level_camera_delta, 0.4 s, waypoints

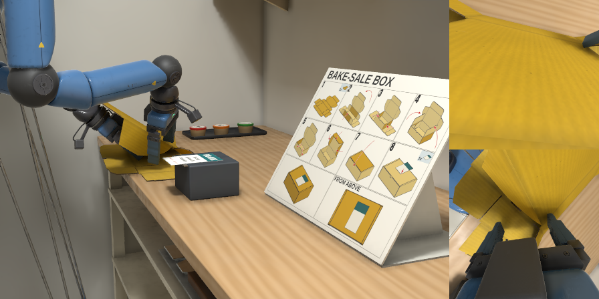R -165 284 1427, -12 90 41, 29 -37 88, 94. L -250 315 1547, 68 70 22, 30 0 -95, 94. Base. Camera 1196, 0 20 98, 100 1 0

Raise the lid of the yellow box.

R498494514515520517499 L499507501500500502500 B500500500
